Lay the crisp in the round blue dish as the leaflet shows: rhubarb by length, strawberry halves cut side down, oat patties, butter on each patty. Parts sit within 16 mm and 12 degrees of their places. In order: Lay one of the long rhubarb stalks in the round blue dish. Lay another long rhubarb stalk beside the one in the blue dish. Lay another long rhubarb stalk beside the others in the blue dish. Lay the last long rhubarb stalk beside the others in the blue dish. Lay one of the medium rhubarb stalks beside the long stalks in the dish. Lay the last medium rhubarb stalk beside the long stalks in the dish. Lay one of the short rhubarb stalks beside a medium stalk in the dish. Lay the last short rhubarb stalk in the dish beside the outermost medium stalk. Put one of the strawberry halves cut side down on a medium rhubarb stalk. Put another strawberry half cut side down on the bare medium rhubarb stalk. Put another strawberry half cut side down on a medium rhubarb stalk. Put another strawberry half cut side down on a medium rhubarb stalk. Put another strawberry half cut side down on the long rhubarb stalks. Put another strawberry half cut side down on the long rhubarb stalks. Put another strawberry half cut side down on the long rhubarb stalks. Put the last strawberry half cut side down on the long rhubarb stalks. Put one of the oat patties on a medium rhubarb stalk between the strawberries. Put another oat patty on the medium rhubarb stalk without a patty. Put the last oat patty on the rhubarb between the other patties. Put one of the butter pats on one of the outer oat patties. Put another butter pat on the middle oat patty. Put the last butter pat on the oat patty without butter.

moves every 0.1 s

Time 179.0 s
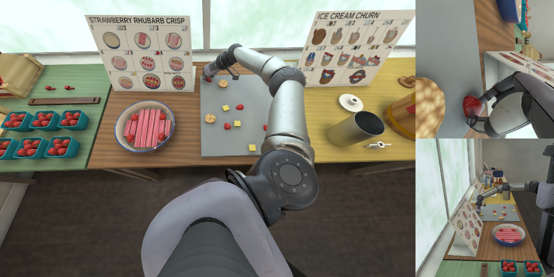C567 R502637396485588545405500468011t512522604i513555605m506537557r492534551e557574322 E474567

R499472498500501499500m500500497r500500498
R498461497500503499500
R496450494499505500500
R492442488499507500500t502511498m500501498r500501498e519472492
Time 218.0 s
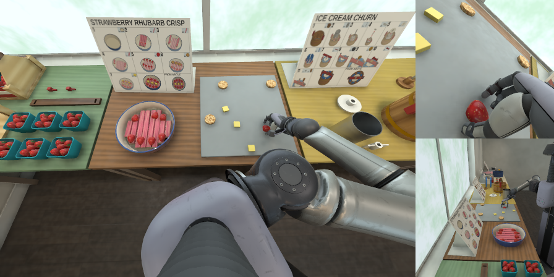C567 R568640323482598500502500600030t512510605i512569605m505537562r492534555e601566236 E474567

hold
R499502500
Rt501499500
hold
Rt501506500i501495500
Rt500505500i500495500
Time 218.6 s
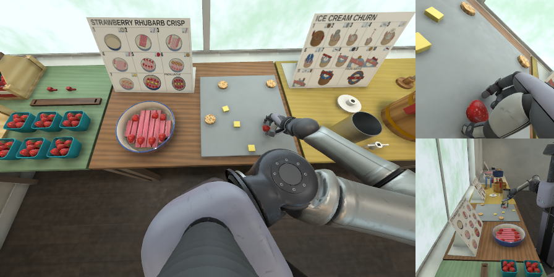C567 R568640323483598500502501600029t512510604i512568605m505537562r492534555e601566236 E474567

Ri500495500
Ri500495500
Rt501505500i500495500
Ri500495500
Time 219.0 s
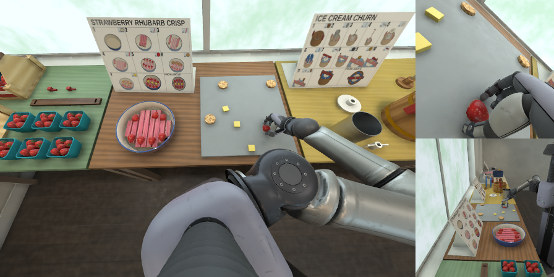C567 R568640323483598500502501600026t512511605i512563605m505537562r492534555e601566236 E474567

Ri500495500
Rt500505500i500495500
Rt500505500i500495500
Rt500501500i500494500
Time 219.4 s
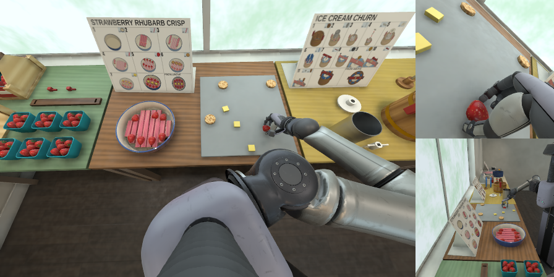C567 R568640323483598500502500600022t512513605i512558606m506537562r492534555e601566236 E474567

Ri500494500
Ri500494500
Ri501493500
Ri501492500
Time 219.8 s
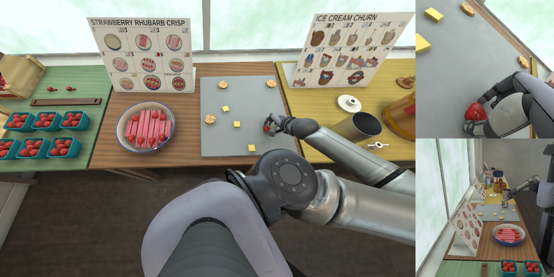C567 R568639323483598501502500600020t512513605i512555606m506537562r492534555e601566236 E474567

Ri501491499
Ri501491499
Rt500507499i501491497
Rt501512498i502489496m500500498r500500498
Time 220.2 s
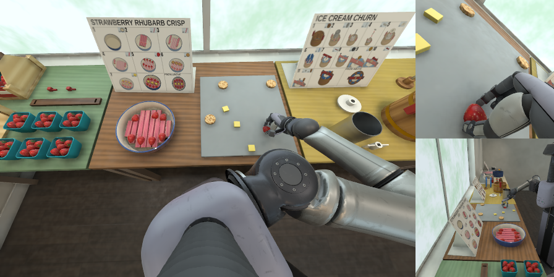C567 R568639323483598501502499600018t512513605i513550607m506537562r492534555e601566236 E474567

Rt501516497i502486494m500500497
Rt501510499i502491497r500500497
R499500499m500500497
R499496499r500500498
